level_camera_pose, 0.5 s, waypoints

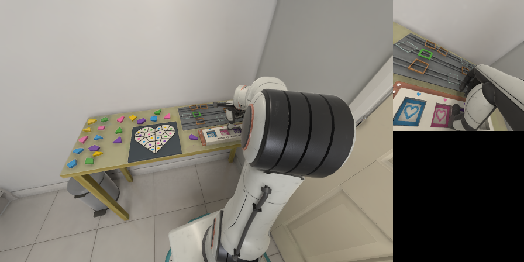R 185 558 639, 0 100 0, 11 0 99, 28, tips 23 32 155, 24 102 157, 9 62 106, -14 57 94, -30 55 85. Base. Camera 603, 0 69 72, 100 0 0
R546640410500600500511500599028t500500500i500500500m500500500r500500500l500500500 B500500500

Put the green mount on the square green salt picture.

R525639424500600500560500580029
